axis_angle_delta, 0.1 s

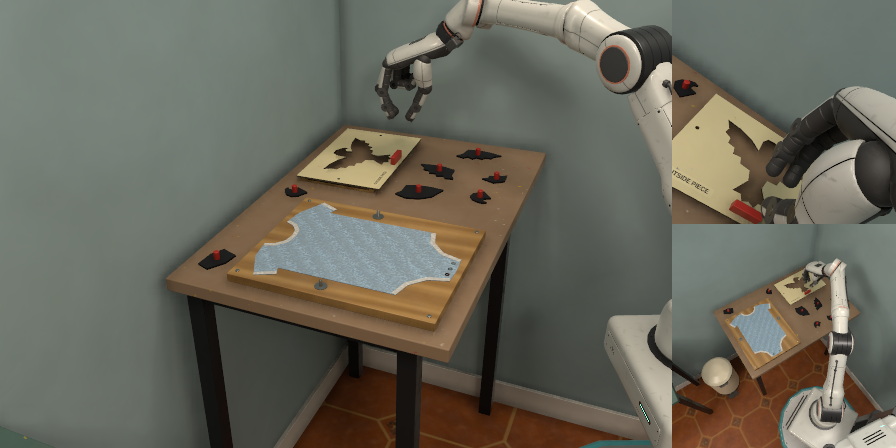R 531 -608 149, 10 -3 -100, 91 -40 10, 20, tips 21 46 176, 34 87 178, 9 87 178, -14 57 94, -30 55 85. Base. Camera 651 978 745, 2 -87 -49, -100 -1 -3

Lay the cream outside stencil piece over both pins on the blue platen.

position: 0.0 0.0 -1.9; gripper: 2.0; thumb: 0.0 0.0 0.0; middle: 0.0 0.0 0.0; ring: 0.0 -0.1 0.0; little: 0.0 0.0 0.0
base: 0.0 0.0 0.0
